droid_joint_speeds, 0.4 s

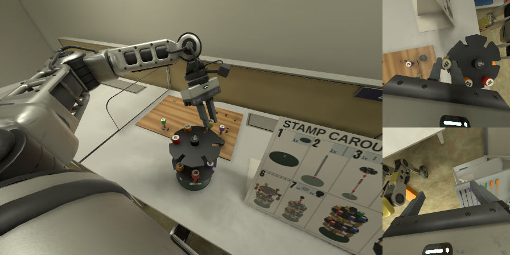R joints 105 33 65 109 73 101 34, 57 -572 282, 0 0 -100, 0 -100 0, 110. L joints 87 55 -80 107 -65 81 -56, 399 150 211, -14 -46 -88, -95 30 0, 22. Torso joints 356. Base. Head 31 45. Camera 110 43 482, 61 37 -70, 52 -85 0

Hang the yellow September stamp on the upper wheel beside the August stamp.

[0.00, 0.00, 0.00, 0.00, 0.00, 0.00, 0.00, 0.00, 0.06, 0.15, -0.09, 0.24, 0.03, -0.09, 0.06, 1.00, -0.001, 0.000, 0.000, 0.000, 0.00, 0.00]
